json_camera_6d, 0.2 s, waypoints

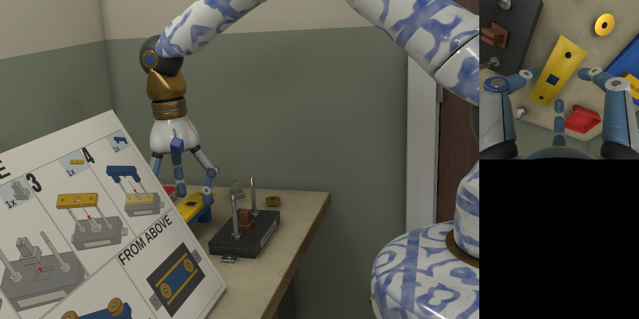R -101 68 1005, 12 96 26, -93 2 36, 70, tips 0 -45 147, 36 21 146, -36 21 146. Base. Camera 408, -7 -96 -29
{"arm": {"position": [-0.101, 0.068, 1.005], "rotation": [-0.338, 0.289, -0.896, -0.933, 0.019, 0.358], "gripper": 0.070, "thumb": [0.000, -0.045, 0.147], "index": [0.036, 0.021, 0.146], "middle": [-0.036, 0.021, 0.146]}, "base": [0.000, 0.000, 0.000]}

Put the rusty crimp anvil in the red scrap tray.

{"arm": {"position": [-0.076, 0.015, 0.975], "rotation": [-0.398, 0.297, -0.868, -0.913, -0.034, 0.407], "gripper": 0.042, "thumb": [0.000, -0.030, 0.147], "index": [0.023, 0.014, 0.147], "middle": [-0.023, 0.014, 0.147]}, "base": [-0.001, 0.000, 0.000]}
